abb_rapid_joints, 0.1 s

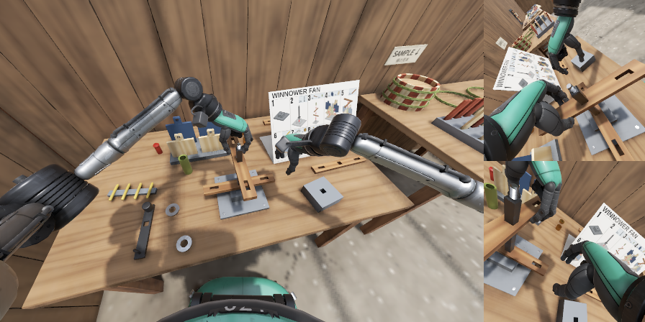R joints 56 57 -59 126 44 -71 51, 468 -128 170, -1 6 -100, 97 23 1, 52, tips 15 13 124, 23 80 126, 7 80 126, -10 41 65, -22 39 59. L joints 62 30 -51 93 80 -78 -26, 501 25 195, -7 -1 -100, -24 97 1, 30, tips 16 -23 124, 23 -69 126, 7 -68 125, -10 -43 56, -22 -42 51. Torso joints 251. Base. Head 1 42. Camera 133 1 561, 66 1 -75, 2 -100 0
T_ROB_R: MoveAbsJ [56.1,56.8,-58.7,125.7,44.3,-71.5,51.3], vmax, fine, tool0;
T_ROB_R: g_MoveTo 52.4;
T_ROB_R: Set_thumb [14.9,12.7,124.5];
T_ROB_R: Set_index [23.5,79.7,125.6];
T_ROB_R: Set_middle [6.5,80.4,125.6];
T_ROB_R: Set_ring [-9.7,40.6,65.4];
T_ROB_R: Set_little [-21.5,39.4,59.2];
T_ROB_L: MoveAbsJ [62.2,29.9,-50.7,92.9,80.0,-78.1,-26.3], vmax, fine, tool0;
T_ROB_L: g_MoveTo 30.1;
T_ROB_L: Set_thumb [15.9,-23.4,124.1];
T_ROB_L: Set_index [23.2,-68.6,125.6];
T_ROB_L: Set_middle [6.8,-68.4,124.9];
T_ROB_L: Set_ring [-10.4,-42.7,55.9];
T_ROB_L: Set_little [-21.9,-41.7,51.0];
Set_torso [251.2];
Set_base [0.0,0.0,0.0];
Set_head [0.9,42.2];

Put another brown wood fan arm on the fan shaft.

T_ROB_R: Set_thumb [15.0,13.1,124.5];
T_ROB_R: Set_index [23.4,79.9,125.6];
T_ROB_R: Set_middle [6.5,79.6,125.6];
T_ROB_R: Set_ring [-9.7,40.6,65.0];
T_ROB_R: Set_little [-21.3,39.4,59.0];
T_ROB_L: MoveAbsJ [57.7,29.8,-52.3,90.9,77.5,-73.5,-30.1], vmax, fine, tool0;
T_ROB_L: g_MoveTo 14.9;
T_ROB_L: Set_thumb [18.5,-52.4,114.2];
T_ROB_L: Set_index [21.4,-53.1,121.4];
T_ROB_L: Set_middle [6.0,-54.4,119.9];
T_ROB_L: Set_ring [-10.6,-42.9,55.8];
T_ROB_L: Set_little [-21.3,-41.3,51.4];
Set_base [0.0,0.1,0.0];
